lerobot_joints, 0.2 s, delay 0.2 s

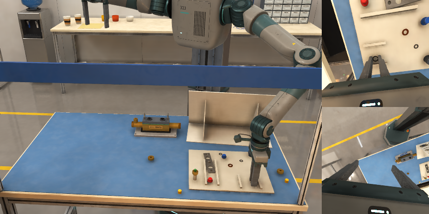R joints 112 80 -80 127 -67 112 -128, 384 -435 519, 0 0 -100, 0 100 0, 128. L joints 58 61 -94 79 -100 56 -39, 544 531 20, 0 0 -100, -87 -49 0, 21. Torso joints 929. Base. Camera 1619 788 889, -74 -49 -45, -55 83 0
{"right_j1.pos": 111.7, "right_j2.pos": 80.0, "right_j3.pos": -79.8, "right_j4.pos": 126.7, "right_j5.pos": -66.9, "right_j6.pos": 112.4, "right_j7.pos": -128.4, "right_grip.pos": 100, "left_j1.pos": 58.5, "left_j2.pos": 61.3, "left_j3.pos": -93.5, "left_j4.pos": 78.7, "left_j5.pos": -100.3, "left_j6.pos": 56.4, "left_j7.pos": -39.4, "left_grip.pos": 16, "t1.pos": 929.0, "forward.pos": 0.0, "left.pos": 0.0, "turn_left.pos": 0.0}

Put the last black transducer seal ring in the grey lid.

{"right_j1.pos": 111.7, "right_j2.pos": 80.0, "right_j3.pos": -79.8, "right_j4.pos": 126.7, "right_j5.pos": -66.9, "right_j6.pos": 112.4, "right_j7.pos": -128.4, "right_grip.pos": 100, "left_j1.pos": 59.6, "left_j2.pos": 62.4, "left_j3.pos": -93.3, "left_j4.pos": 80.8, "left_j5.pos": -100.5, "left_j6.pos": 57.9, "left_j7.pos": -38.6, "left_grip.pos": 15, "t1.pos": 928.9, "forward.pos": 0.0, "left.pos": -0.2, "turn_left.pos": 0.0}
